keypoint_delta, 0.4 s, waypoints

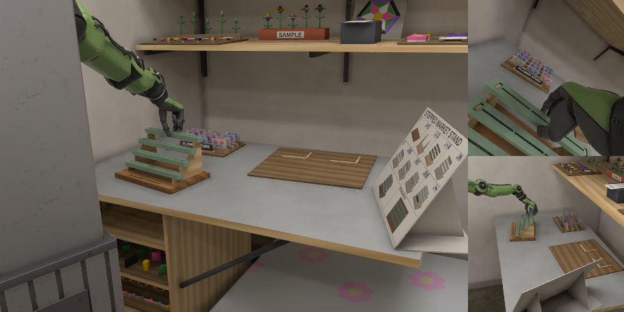R -236 402 1603, 4 100 -4, 60 1 80, 23, tips 16 28 124, 24 66 125, 7 65 125, -10 38 62. Base. Camera 559, -1 30 95, 100 3 0

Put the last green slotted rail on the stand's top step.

R500501500497500495506500504t500496500i500504500m500504500r500500500 B500500500
